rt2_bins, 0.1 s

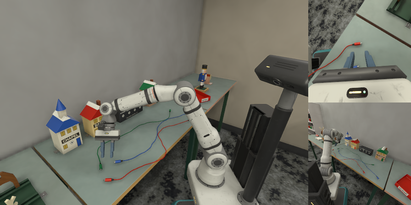R 618 52 108, 2 49 -87, 100 -3 1, 32. Base. Camera 421 657 673, -4 -90 -42, -100 3 2

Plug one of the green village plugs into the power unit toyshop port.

0 136 122 123 132 128 141 182 128 128 128
